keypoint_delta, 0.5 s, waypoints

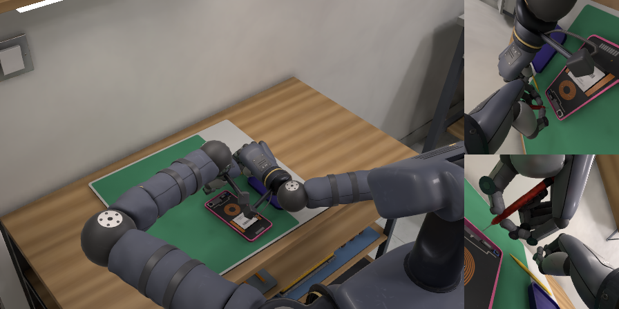R 45 961 1072, -26 64 73, -52 -72 45, 0, tips 35 65 102, 21 42 64, 5 40 64, -10 38 59, -22 38 55. L -24 960 962, -43 88 19, -66 -17 -73, 0, tips 17 -36 107, 18 -57 108, 6 -45 64, -10 -42 56, -22 -42 51. Base. Camera 1796, 2 66 75, 100 -2 0

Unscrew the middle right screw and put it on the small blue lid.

R500500500t500500500i500500501m500500500r500500500l500500500 L498473503518512487521513483t501492496i501505497m500500499r500500500l500500500
